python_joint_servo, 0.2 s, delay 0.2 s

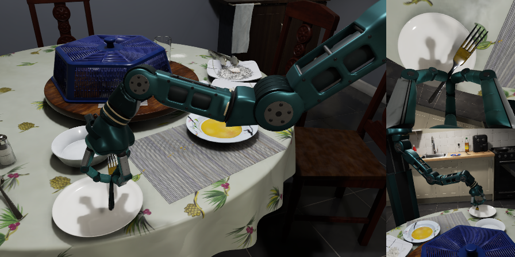R joints -20 39 64 16 -65 162, 607 230 68, -2 7 -100, -80 -60 -2, 5, tips 0 -15 137, 8 5 135, -6 4 136. Torso joints 636. Camera 225 662 549, 35 -78 -52, -91 -42 2
arm.servo_j([-0.346, 0.686, 1.126, 0.275, -1.138, 2.836])
arm.gripper.move(0.005)
arm.move_thumb(0.000, -0.015, 0.137)
arm.move_index(0.008, 0.005, 0.135)
arm.move_middle(-0.006, 0.004, 0.136)
torso.move(0.636)

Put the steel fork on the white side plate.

arm.servo_j([-0.427, 0.785, 0.793, 0.220, -0.873, 2.846])
arm.gripper.move(0.000)
arm.move_thumb(0.000, -0.012, 0.135)
arm.move_index(0.007, 0.004, 0.134)
arm.move_middle(-0.004, 0.002, 0.133)
